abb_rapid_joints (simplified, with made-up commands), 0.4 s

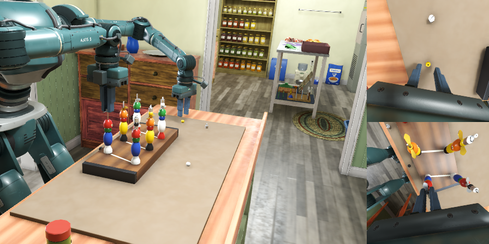R joints 94 35 -89 115 95 -92 -3, 388 -101 191, 0 0 -100, 99 -13 0, 10. L joints 93 58 -113 88 92 -70 10, 485 363 55, 0 0 -100, -33 -94 0, 32. Torso joints 403. Base. Camera 877 -997 508, -26 91 -33, 95 29 6
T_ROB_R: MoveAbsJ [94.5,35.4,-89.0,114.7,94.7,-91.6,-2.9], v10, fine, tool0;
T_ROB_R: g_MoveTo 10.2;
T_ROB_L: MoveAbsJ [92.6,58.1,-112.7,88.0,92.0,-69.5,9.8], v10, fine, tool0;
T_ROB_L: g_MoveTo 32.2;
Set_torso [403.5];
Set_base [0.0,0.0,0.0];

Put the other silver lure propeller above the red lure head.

T_ROB_R: MoveAbsJ [93.1,35.5,-89.9,114.9,93.1,-90.6,-2.8], v40, fine, tool0;
T_ROB_R: g_MoveTo 0.2;
T_ROB_L: MoveAbsJ [91.4,57.7,-112.8,87.3,91.6,-68.5,9.7], v30, fine, tool0;
